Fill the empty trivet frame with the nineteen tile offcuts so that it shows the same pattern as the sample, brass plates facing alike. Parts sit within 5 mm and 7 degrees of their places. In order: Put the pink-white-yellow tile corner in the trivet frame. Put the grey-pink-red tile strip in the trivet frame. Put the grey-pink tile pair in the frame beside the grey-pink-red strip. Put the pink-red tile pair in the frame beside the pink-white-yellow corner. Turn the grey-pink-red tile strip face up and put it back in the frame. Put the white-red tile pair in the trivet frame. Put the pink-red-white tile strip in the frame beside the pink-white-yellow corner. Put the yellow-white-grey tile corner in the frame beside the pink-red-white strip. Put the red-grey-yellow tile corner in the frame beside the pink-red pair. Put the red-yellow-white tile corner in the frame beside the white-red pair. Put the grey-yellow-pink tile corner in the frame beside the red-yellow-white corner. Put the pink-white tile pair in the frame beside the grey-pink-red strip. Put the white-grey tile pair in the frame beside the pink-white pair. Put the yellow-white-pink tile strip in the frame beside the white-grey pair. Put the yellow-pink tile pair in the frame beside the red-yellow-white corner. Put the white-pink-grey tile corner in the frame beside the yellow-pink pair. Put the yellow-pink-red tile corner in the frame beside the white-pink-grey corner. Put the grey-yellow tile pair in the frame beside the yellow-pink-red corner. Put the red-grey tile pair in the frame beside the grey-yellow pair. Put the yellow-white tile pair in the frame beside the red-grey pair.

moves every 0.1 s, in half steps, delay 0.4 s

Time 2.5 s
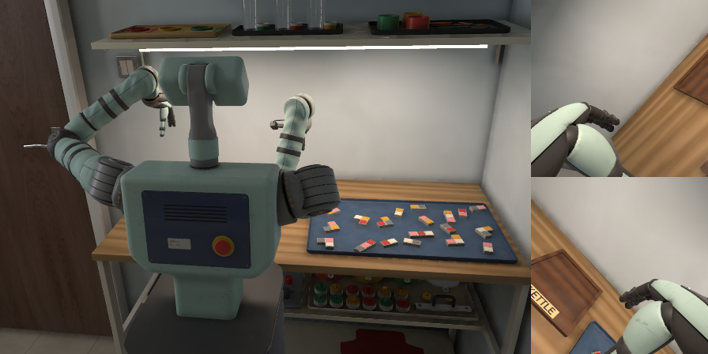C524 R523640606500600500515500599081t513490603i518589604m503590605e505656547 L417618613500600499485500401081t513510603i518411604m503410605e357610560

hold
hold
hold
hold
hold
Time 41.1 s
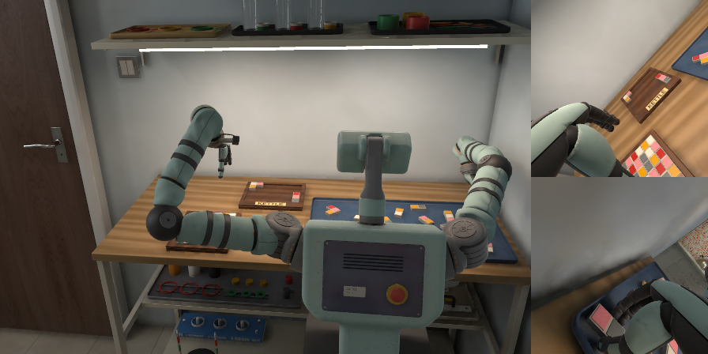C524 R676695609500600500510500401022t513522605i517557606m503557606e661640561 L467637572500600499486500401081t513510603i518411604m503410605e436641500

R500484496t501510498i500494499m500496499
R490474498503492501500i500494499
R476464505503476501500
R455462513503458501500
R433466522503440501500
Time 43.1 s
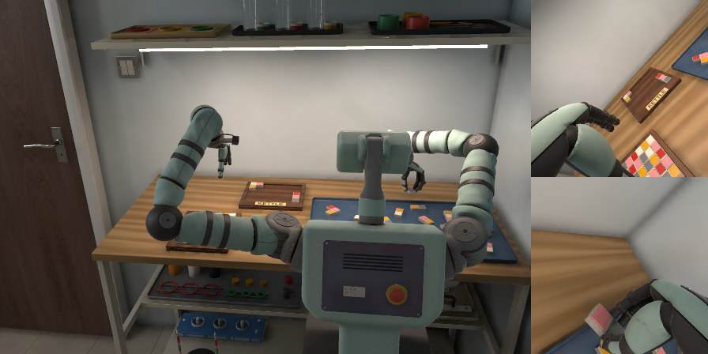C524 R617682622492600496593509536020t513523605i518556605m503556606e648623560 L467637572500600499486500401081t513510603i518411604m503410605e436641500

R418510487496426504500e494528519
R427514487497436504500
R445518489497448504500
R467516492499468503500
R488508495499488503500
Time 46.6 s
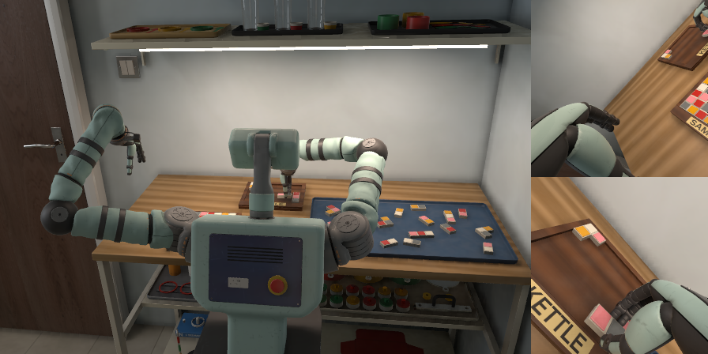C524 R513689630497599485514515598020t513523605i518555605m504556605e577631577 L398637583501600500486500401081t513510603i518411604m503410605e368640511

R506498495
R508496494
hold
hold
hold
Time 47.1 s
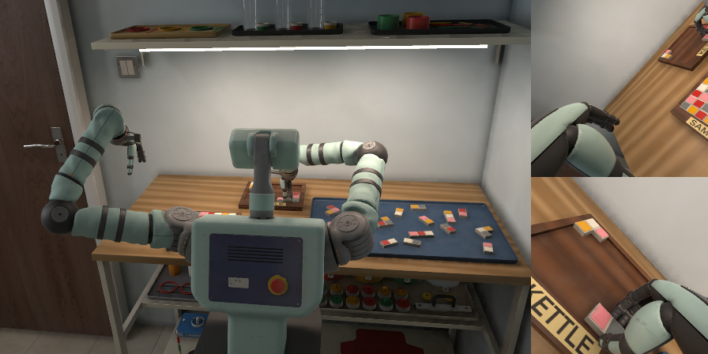C524 R514693631495599486515514598020t514523605i518556605m504556605e578633578 L398637583501600499486500401081t513510603i518411604m503410605e368640511

Rt500505499i500497499m500498500
Rt501500500i500499500m500499500
Rt500499500i500501500m500501500
Rt500498500i500502500m500502500
Rt500498500i500503500m500503500
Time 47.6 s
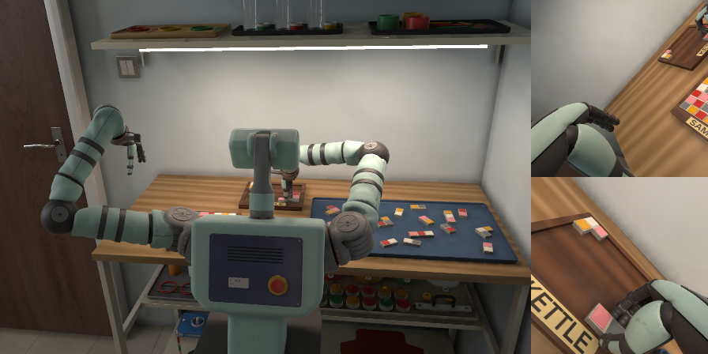C524 R514693630495599486515515598020t514523605i518556605m504556605e578633577 L398637583500600499486500401081t513510603i518411604m503410605e368640511

Rt500497500i500503500m500503500
Rt500496500i500504500m500503500
Rt499497500i500502500
hold
hold
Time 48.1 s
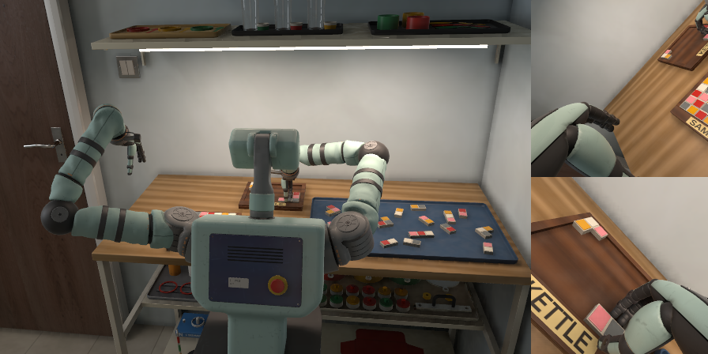C524 R514693630495599486515515598026t514520605i518559606m504559605e578633577 L398637583500600499486500401081t513510603i518411604m503410605e368640511

R502494499
R502490499
R513482496502504499500
R536472491502512499500
R568468484502522499500
R601472479502532499500
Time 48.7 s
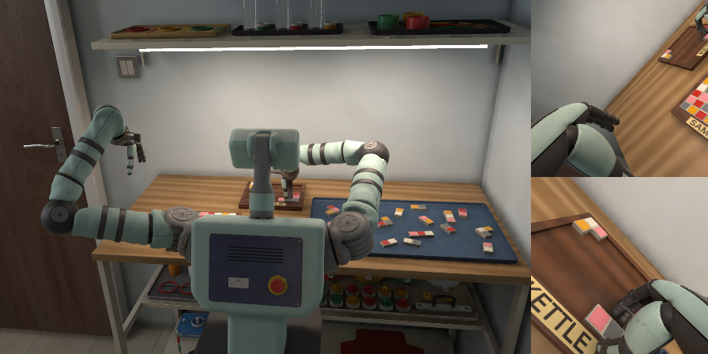C524 R514692630495599486515515598031t513517605i518561606m504561606e578633577 L398637583500600499486500401081t513510603i518411604m503410605e368640511

R620480476502538499500m499501500
R624486476502540499500
R624486476501540497500
R621486473502540495500
R621490473502542495500
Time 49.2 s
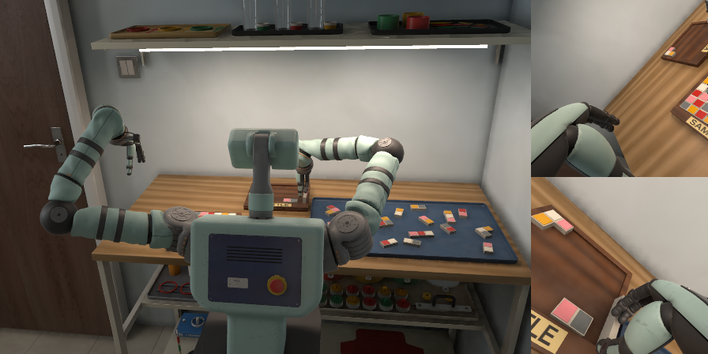C524 R535685626493599490537512592031t513517605i518561606m504561605e591628568 L398637583501600500486500401081t513510603i518411604m503410605e368640511

R622492475501542497500
R624492476501540497500
R624494476502540495500
R622496475502540495500
R622496475500540496500
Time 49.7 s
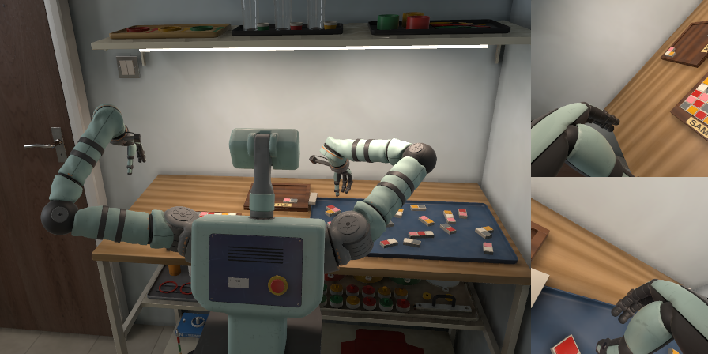C524 R568683620492600495570509571031t513517605i518561606m504561605e608627551 L398637583501600500486500401081t513510603i518411604m503410605e368640511

R623498477500542496500
R623498477502542495500
R622500475499540494500
R622502475499540494500
R623502477500540496500
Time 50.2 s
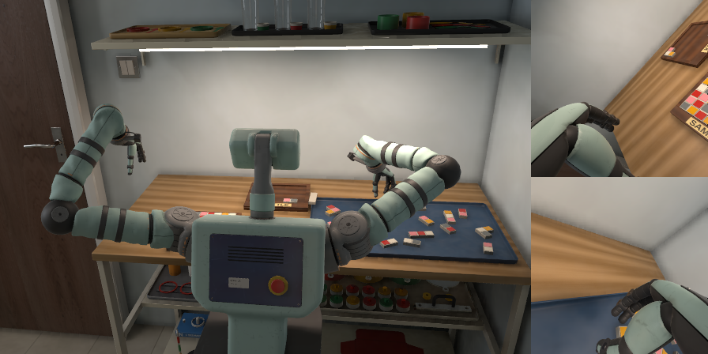C524 R602682613493600499591507540031t513517605i518561606m504561605e617631537 L398637583500600500486500401081t513510603i518411604m503410605e368640511

R622504475499540494500
R622506475499542494500
R623508477499542494500
R606514479499536494500
R581520482500526496500e495506522
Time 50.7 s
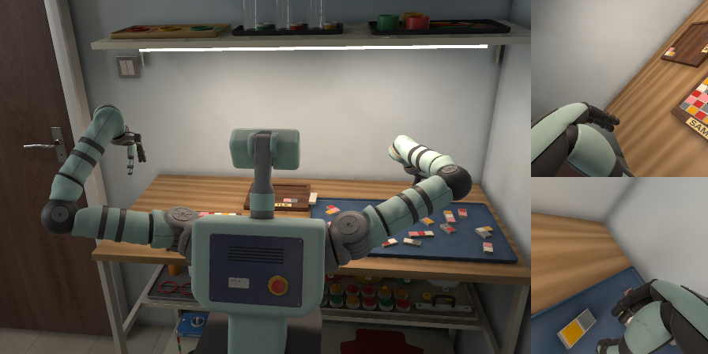C524 R635683607497600500600503503031t513517605i518561606m504561605e621635531 L398637583500600500486500401081t513510603i518411604m503410605e368640511

R550516488500516496500
R521504494
hold
R499496498
hold
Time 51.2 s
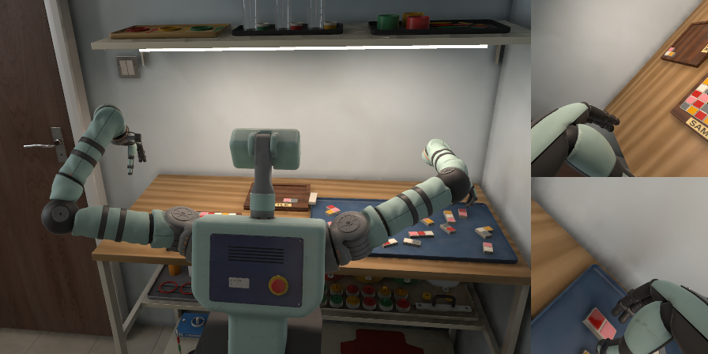C524 R660688602499600500597500474031t513517605i518561606m504561605e621637534 L399637583500600500486500401081t513510603i518411604m503410605e368640511

hold
hold
R498496501
hold
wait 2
R500516496501500502500
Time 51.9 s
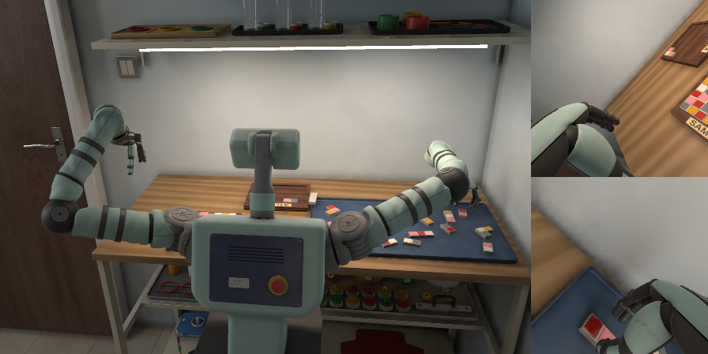C524 R661688602500600500596499474031t513517605i518561606m504561605e621637535 L398637583500600499486500401081t513510603i518411604m503410605e368640511

R503532496
R503530496
R501518497
R501508497
hold
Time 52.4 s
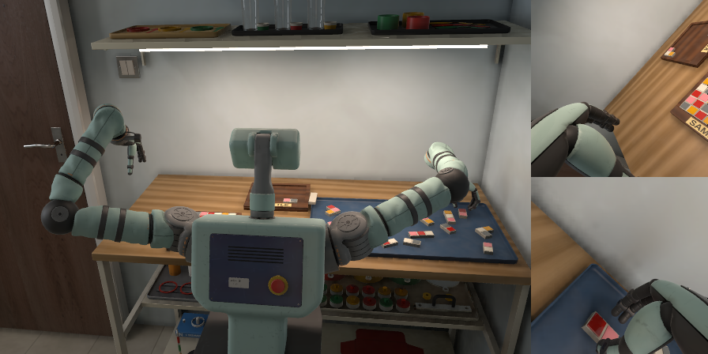C524 R661692602500600500596500474031t513517605i518561606m504561605e621638535 L398637583500600500486500401081t513510603i518411604m503410605e368640511

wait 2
R499496498t500507500i500494500m500495500
hold
Ri500494500m500495500
Ri500495500m500495500
Ri500498499m500499500
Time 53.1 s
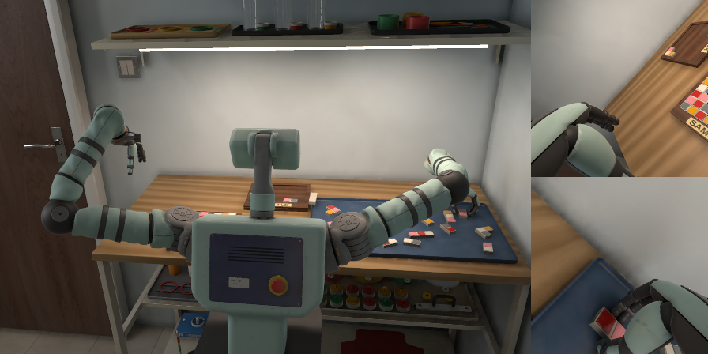C524 R661695602500600500596500474031t513517605i518561606m504561605e621639535 L398637583500600499486500401081t513510603i518411604m503410605e368640511

Rt500507498i500496498
Rt501512497i499494498m500499499
Rt501512497m500498499
R499492498i499493498m500497498
R499482498i500492498
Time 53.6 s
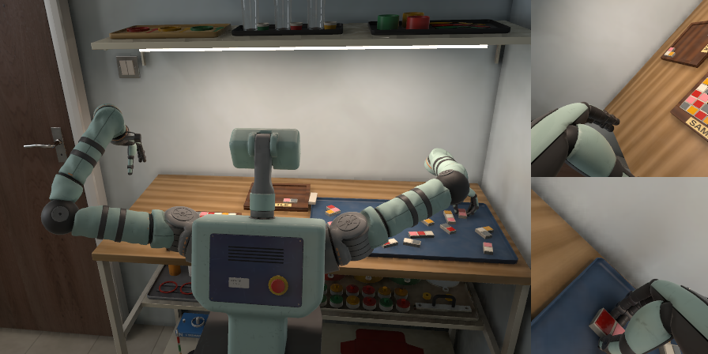C524 R661695602500600500596500474021t513522605i518555605m504556605e621639535 L398637583500600499486500401081t513510603i518411604m503410605e368640511

R486474503502496499500m500497499
R464466509502490499500
R434464520499482498500
R402468533499472498500
R385474539499464498500 L499498498
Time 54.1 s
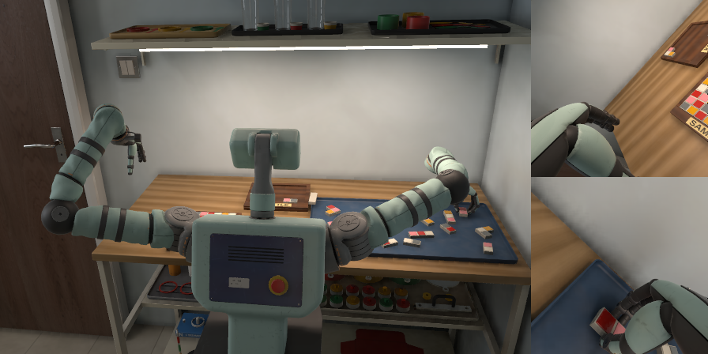C524 R660692602500600500597500475020t513523605i518556605m503556605e621639534 L399637583500600499486500401081t513510603i518411604m503410605e368640511

R381480539499464498500
R379484540501464497500
R379486540501462497500
R378488543499462498500e469478545
R378490543499462498500
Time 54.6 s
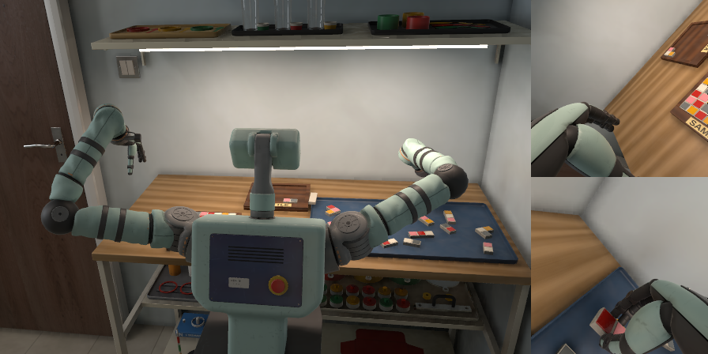C524 R634685612503600500600497502020t513523605i518555605m503557605e619634536 L398637583500600499486499401081t513510603i518411604m503410605e368640511

R377492541502462499500
R379492540502464499500
R381494539502464499500
R379496540502462499500
R379496540504462498500
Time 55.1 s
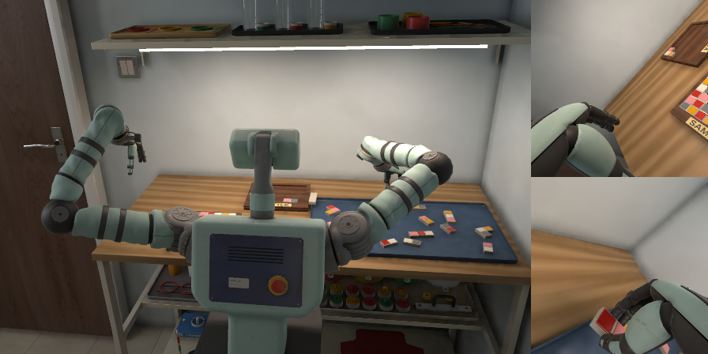C524 R601683624506600502593494537020t513523605i518555605m503557605e611629548 L398637583500600499486499401081t513510603i518411604m503410605e368640511

R379496540504462498500
R380498542503462501500
R382500541503464501500
R382500541504462500500
R382500541504462500500
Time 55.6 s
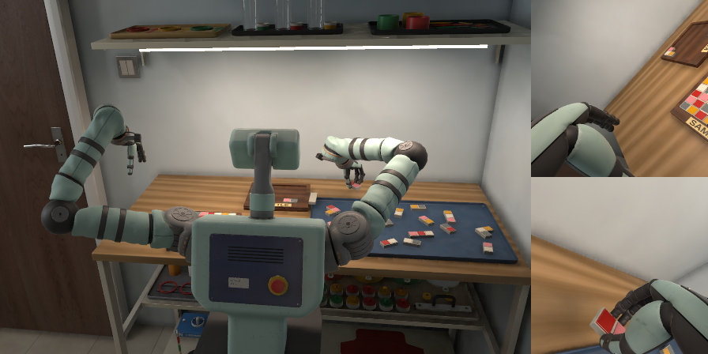C524 R567682637507600506573491567020t513523605i518555605m503557605e597627563 L398637583500600499486500401081t513510603i518411604m503410605e368640511

R381502539503462501500
R381504539504462500500
R382506541504462500500
R382508541504462500500
R395512536505466502500
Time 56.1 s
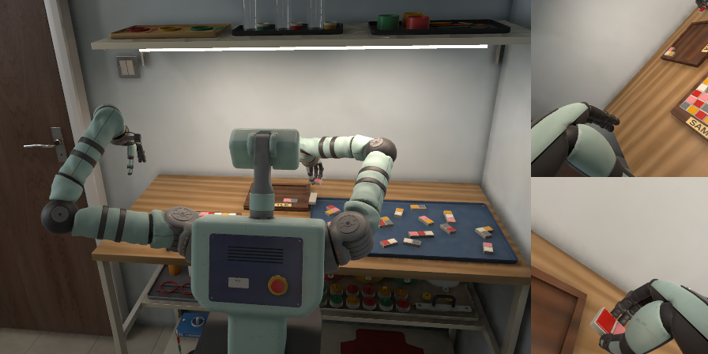C524 R534683649505599510545489588020t513523605i518555605m503557605e578630576 L398637583500600499486500401081t513510603i518411604m503410605e368640511

R422518528504474503500
R453516517504484503500
R483506506
hold
hold
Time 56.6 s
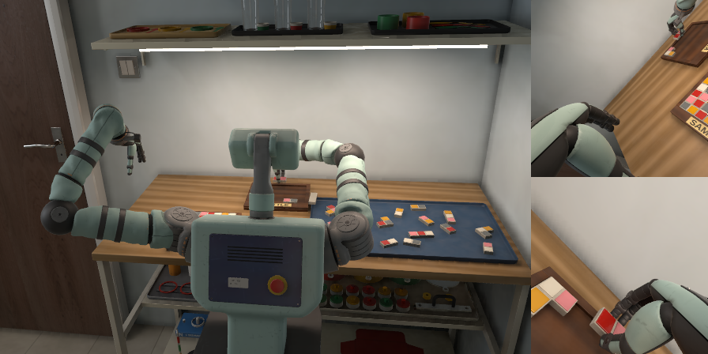C524 R504687660503599513515486598020t513523605i518555605m503557605e559638584 L398637583500600499486500401081t513510603i518411604m503410605e368640511

hold
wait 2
R504496498
R505496497
hold
hold
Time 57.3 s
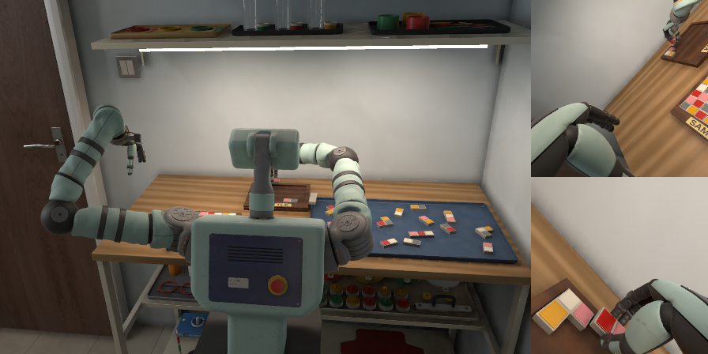C524 R502688661501599515513485598020t513523605i518555605m503557605e557639585 L398637583500600499486500401081t513510603i518411604m503410605e368640511

hold
R502502495500502500500
R504508494
R504516494500502500500
R503522496
R502514499
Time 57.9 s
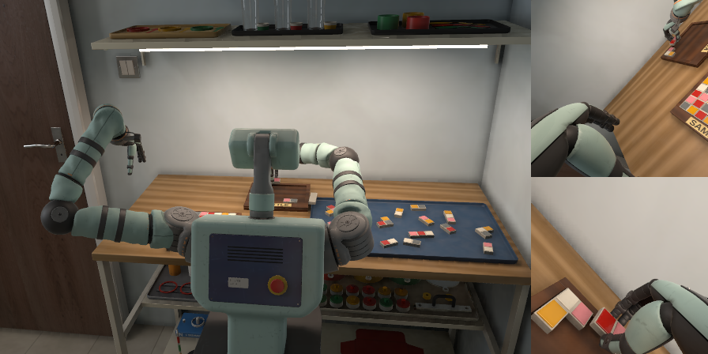C524 R502688661501599515513485598020t513523605i518555605m503557605e557639585 L398637583500600499486500401081t513510603i518411604m503410605e368640511

R500502500
R496496500
R496496500
R497496499
hold
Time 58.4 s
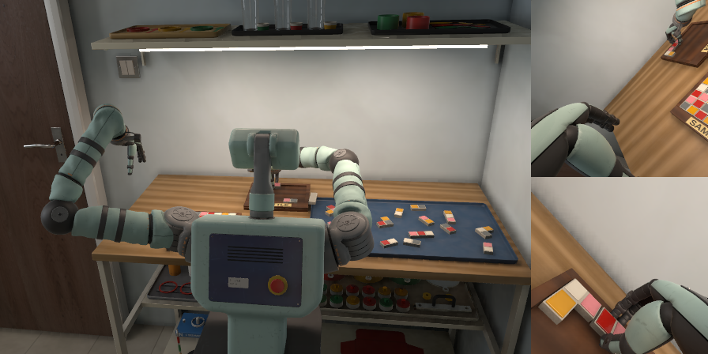C524 R502693661502599515514485598020t513523605i518555605m503557605e557641585 L398637583500600499486500401081t513510603i518411604m503410605e368640511

hold
Rt501505499i500496500m500498500
R501494497t501500500i500499500m500499500
R501492497t500499500i500501500m500501500
R501490497t500499500i500502500m500502500
R501480497t500498500i500503500m500503500
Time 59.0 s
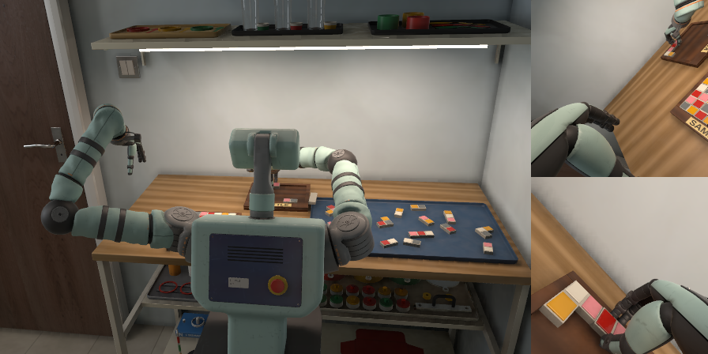C524 R502693661502599515514485598020t512523605i518556606m503557605e556642585 L398637583500600499486500401081t513510603i518411604m503410605e368640511

R504470496t500497500i500503500m500503500
R515466486499502494500t500491500i500508500m500508500
R528464475496502487500t500487500i500512500m500513500
R541466462491504478500t500484499i500516499m500517500e510468488
R556476450488506472500t500482500i500517500m500518500
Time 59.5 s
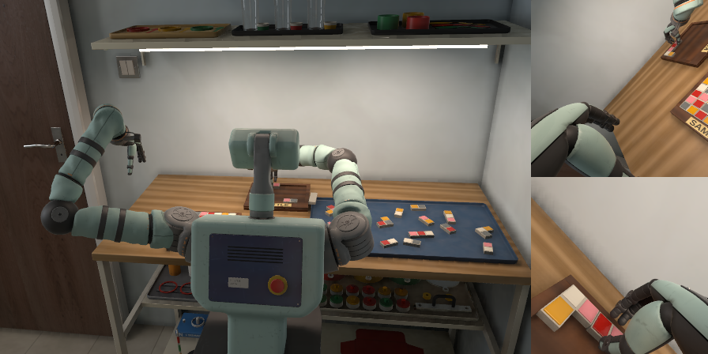C524 R502689661502599515514485598026t512520605i518559606m503559605e556640585 L398637583501600499486500401081t513510603i518411604m503410605e368640511

R563484446487504469500t501484500i500514500m500517500
R562488445487504469500t501488499m500510499
R562494445487506469500i500505499
R563500446486506467500
R560506446486506467500
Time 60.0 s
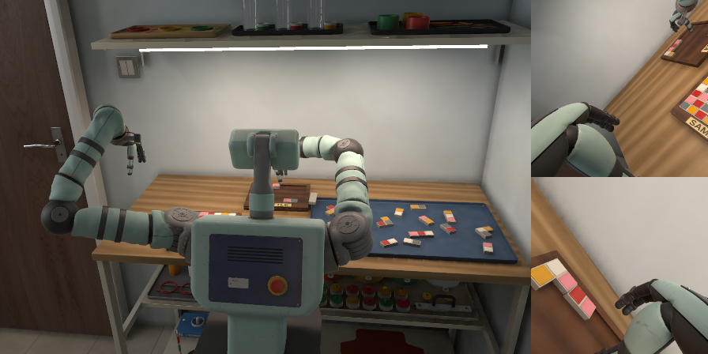C524 R514682650523597506515490598071t512498605i518581606m503582606e561629580 L398637583500600499486499401081t513510603i518411604m503410605e368640511

R558510446487506469500
R549516455489506474500
R538520468491504482500
R521512483495502489500
R508502494
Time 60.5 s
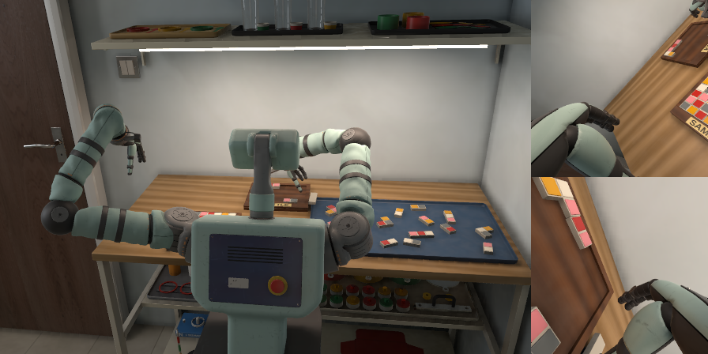C524 R531683635550586493518497598081t513492604i518585605m503587605e564620574 L398637583501600499486500401081t513510603i518411604m503410605e368640511

hold
hold
R499516498
R497532499
R500530500
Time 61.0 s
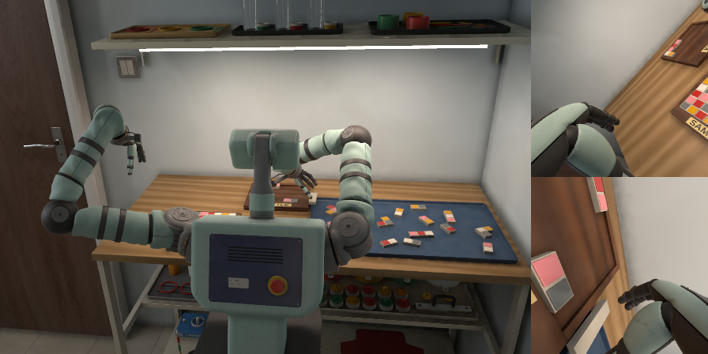C524 R536686631558581489519500598081t513492604i518586605m503587605e564619574 L398637583500600499486500401081t513510603i518411604m503410605e368640511

R502520499
R503508496
hold
R501498497
hold
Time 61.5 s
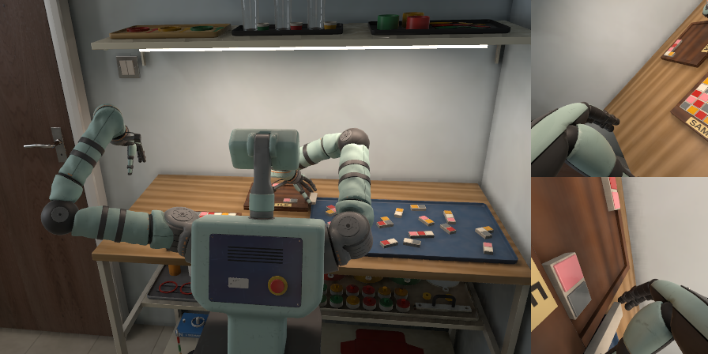C524 R536693631558581489519500598081t513492604i518586605m503587605e563622576 L398637583500600499486499401081t513510603i518411604m503410605e368640511

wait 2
Rt500507500i499494500m500494500
hold
Rt500506500i500494500m500494500
Rt499502500i500499500m500499500
Rt500506501i500496501m500498501
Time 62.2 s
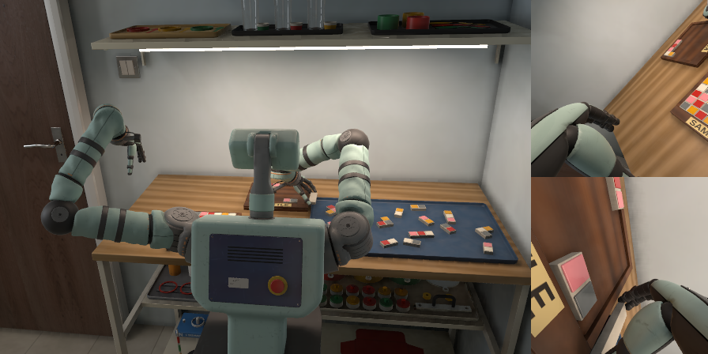C524 R536693631558581489519500598081t513492604i518585605m503587605e563622576 L398637583500600499486500401081t513510603i518411604m503410605e368640511

Rt500511502i500493502m500497501
R501492497t500512501
R502486499i500492501m500496500
R504476498499502503500
R504468500501502506500
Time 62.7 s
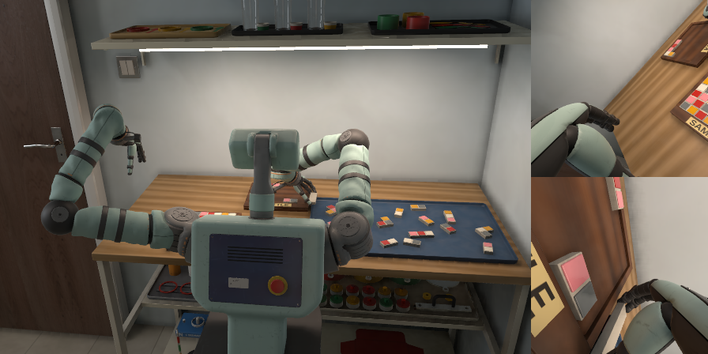C524 R536693631558581489519500598071t513497604i518581605m503581605e563622576 L398637583500600499486500401081t513510603i518411604m503410605e368640511

R510468506505502515500t501511501
R517478512511504526500e555512495
R527486518514506538500
R531488522517508547500
R533488526518508554500
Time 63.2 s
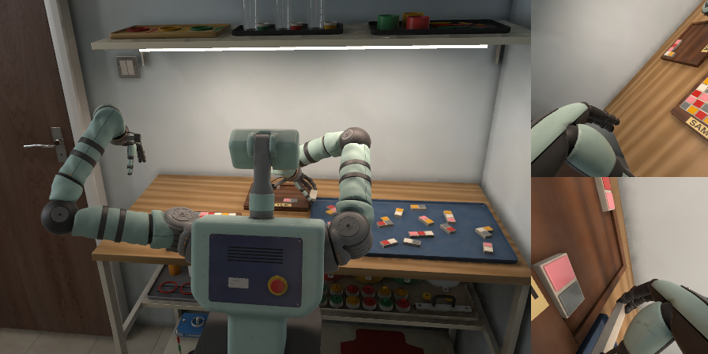C524 R536688632554583489520500598069t513499604i518581606m503580605e566620574 L398637583501600499486500401081t513510603i518411604m503410605e368640511

R535492525519508555500
R535496525520510557500
R536500527520510557500
R536504527521510556500
R535508525521510556500
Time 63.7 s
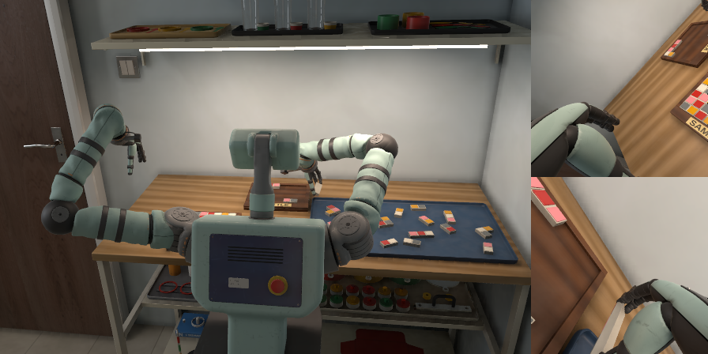C524 R542685638515599500528495596069t513499604i518581606m503580605e590629569 L398637583501600499486500401081t513510603i518411604m503410605e368641511

R533512526520508557500
R533514526519508555500
R529516523519508551500
R523516520517506543500
R519514515513506536500
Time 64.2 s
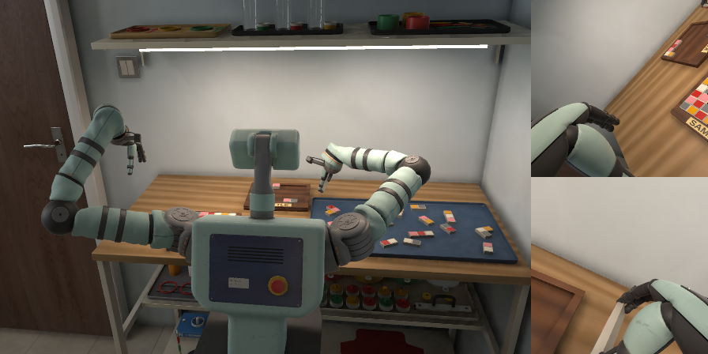C524 R550687647463591521540495592069t513499604i518581606m503580605e609645560 L398637583501600500486500401081t513510603i518411604m503410605e368641511

R514510511511504526500
R507506505506502517500
hold
Rt501511501i498492501m501497500
hold
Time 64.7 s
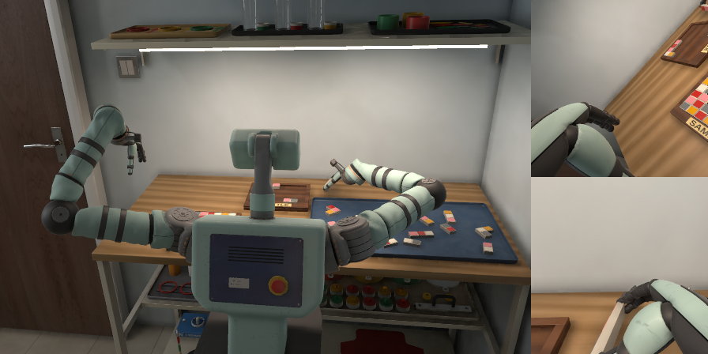C524 R556691653432564536547500588069t513499604i518581606m503580605e616657554 L398637583500600499486500401081t513510603i518411604m503410605e368641511

hold
hold
hold
R499496498
hold
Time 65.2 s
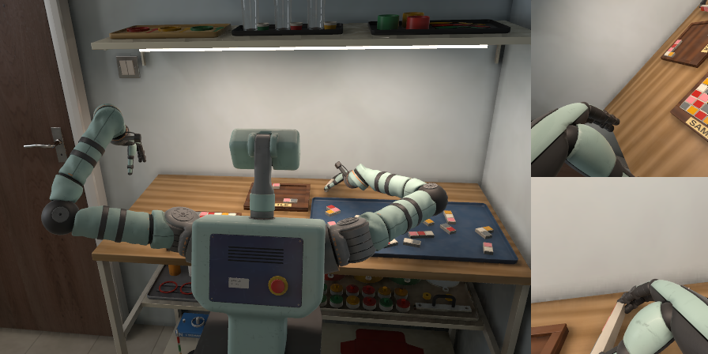C524 R556691654429560538547501588069t513499604i517581605m503580605e616658554 L398637583500600499486500401081t513510603i518411604m503410605e368641511

hold
R499508498
R499516498
R501514497
R503510496
R504504496
R506498495
R508498494
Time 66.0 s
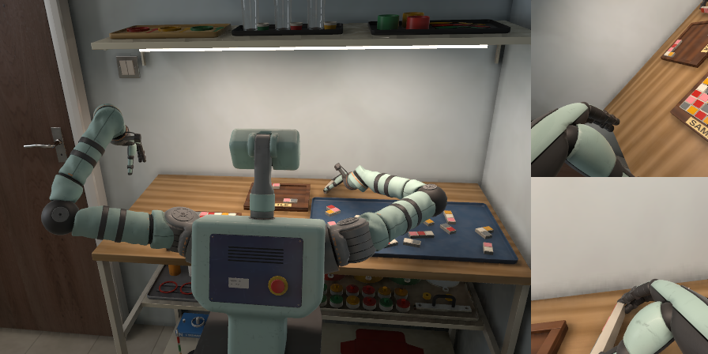C524 R556694654429560538547501588069t513499604i517581605m503580605e616660554 L398637583500600499486500401081t513510603i518411604m503410605e368641511

R508500494
R508502494
R508502494
hold
hold
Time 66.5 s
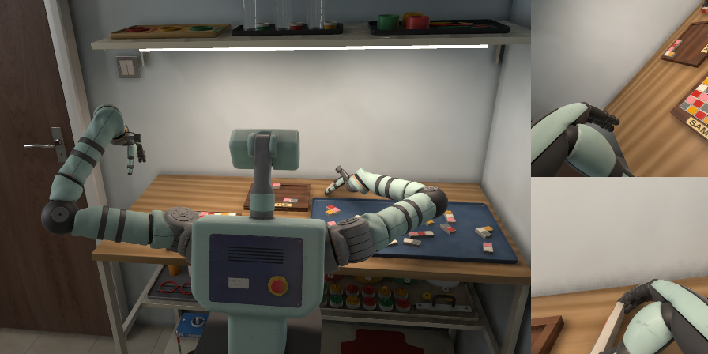C524 R558695653429560538547500588069t514499604i517581605m504580605e617660553 L398637583500600499486500401081t513510603i518411604m503410605e368641511

hold
Rt499505501i500496501
Rt499500500i500500501
Rt500499500i500501500m500501500
Rt500499500i500501500m500502500
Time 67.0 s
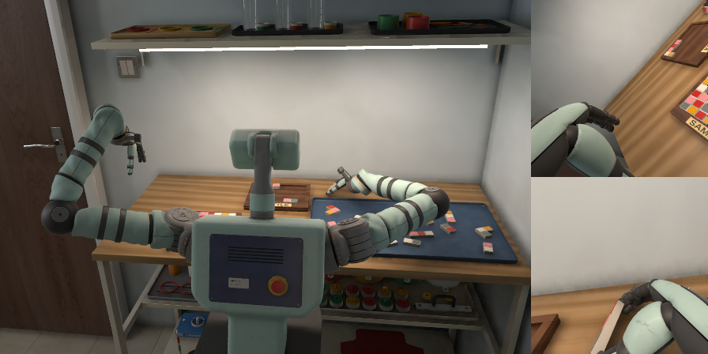C524 R559695653429560538547500588068t514499605i517581605m504577605e617660553 L398637583500600499486500401081t513510603i518411604m503410605e368641511

Rt500498500i500501500m500504500
Rt500497500i500502500m500504500
Rt500494499i500505499m499511500
Rt499495500m499511500
Rm499511499
Ri500499500
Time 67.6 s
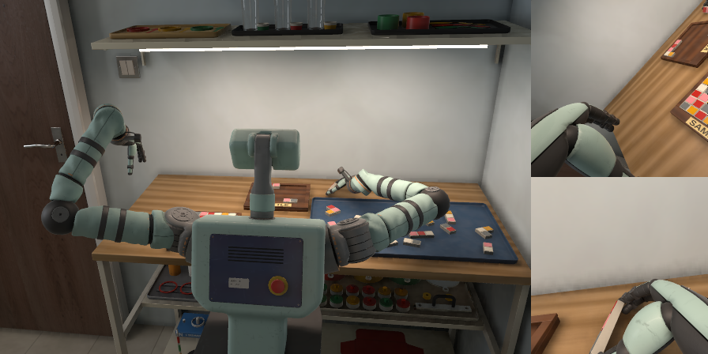C524 R559696653429560538547500588073t514496604i518584606m504579605e617660553 L398637583500600499486500401081t513510603i518411604m503410605e368641511

Ri500499500m499503499
Rt499500500
Rm499499500
R501496497
R501492497499500498500m499497501
